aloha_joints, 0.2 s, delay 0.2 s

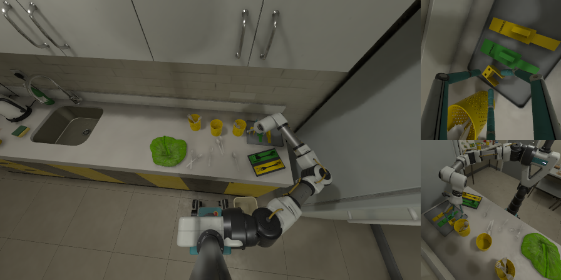R joints 69 60 -64 89 -117 72 38, 678 -354 67, 47 -5 -88, -87 16 -47, 56, tips 0 -35 199, 29 17 199, -29 17 199. Torso joints 377. Base. Camera 63 -10 1005, 48 0 -88, 0 -100 -1
[1.204, 1.045, -1.125, 1.559, -2.044, 1.257, 0.663, 0.32, 0.000, -0.035, 0.199, 0.029, 0.017, 0.199, -0.029, 0.017, 0.199, 0.377, 0.000, 0.000, 0.000]

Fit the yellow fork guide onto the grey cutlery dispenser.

[1.214, 1.012, -1.120, 1.499, -2.050, 1.254, 0.653, 0.32, 0.000, -0.035, 0.199, 0.029, 0.018, 0.199, -0.029, 0.017, 0.199, 0.377, 0.000, 0.000, 0.000]
